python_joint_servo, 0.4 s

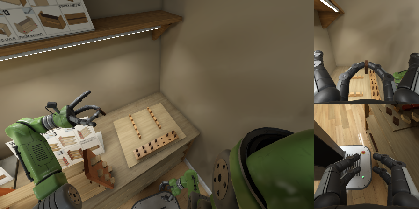R joints 36 -25 26 36 62 -85 -34, 184 -97 643, 0 71 -71, 100 0 0, 30, tips 18 -23 146, 18 23 146, -18 23 146, -18 -23 146. L joints 24 -12 75 47 145 -133 70, 512 121 1269, 14 -99 -1, -99 -14 0, 126, tips 18 101 130, 18 -101 130, -18 -10 146, -18 10 146. Torso joints 820. Base. Head -18 48. Camera 110 -32 1665, 63 -20 -75, -31 -95 0
right.servo_j([0.626, -0.430, 0.452, 0.630, 1.076, -1.489, -0.597])
right.gripper.move(0.030)
right.move_thumb(0.018, -0.023, 0.146)
right.move_index(0.018, 0.023, 0.146)
right.move_middle(-0.018, 0.023, 0.146)
right.move_ring(-0.018, -0.023, 0.146)
left.servo_j([0.426, -0.202, 1.313, 0.814, 2.528, -2.329, 1.225])
left.gripper.move(0.126)
left.move_thumb(0.018, 0.101, 0.130)
left.move_index(0.018, -0.101, 0.130)
left.move_middle(-0.018, -0.010, 0.146)
left.move_ring(-0.018, 0.010, 0.146)
torso.move(0.820)
base.move(0.000, 0.000, 0.000)
head.move(-0.315, 0.836)

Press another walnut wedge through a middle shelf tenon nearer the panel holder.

right.servo_j([0.624, -0.432, 0.453, 0.631, 1.077, -1.488, -0.596])
right.move_thumb(0.018, -0.024, 0.146)
right.move_index(0.018, 0.022, 0.146)
right.move_middle(-0.018, 0.022, 0.146)
right.move_ring(-0.018, -0.024, 0.146)
left.servo_j([0.428, -0.202, 1.310, 0.813, 2.535, -2.329, 1.220])
left.move_middle(-0.018, 0.004, 0.139)
left.move_ring(-0.018, -0.004, 0.139)
base.move(-0.024, 0.065, 0.000)
